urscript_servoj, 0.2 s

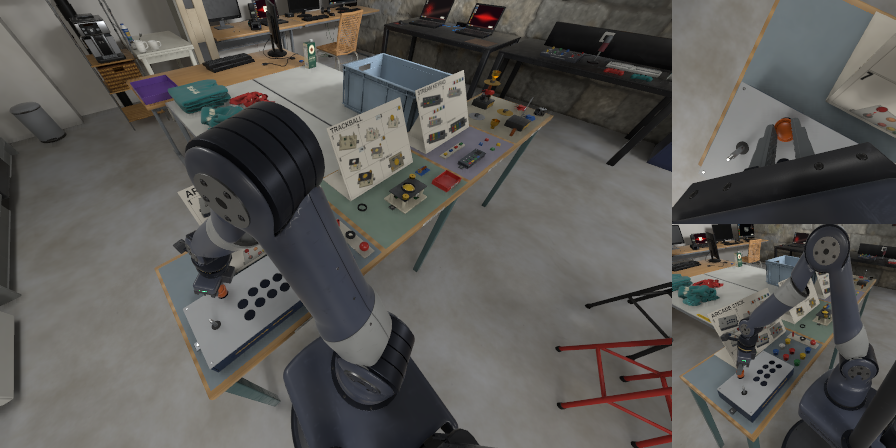R joints -31 31 105 15 29 144, 423 247 100, 18 25 -95, 81 -59 0, 23. Torso joints 510. Camera 7 115 711, 55 -33 -77, -51 -86 0
servoj([-0.5331, 0.5350, 1.8281, 0.2625, 0.5061, 2.5180])
rq_move(201)
set_torso([0.510])

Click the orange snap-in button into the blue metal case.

servoj([-0.5342, 0.5468, 1.8329, 0.2708, 0.4893, 2.5095])
rq_move(218)
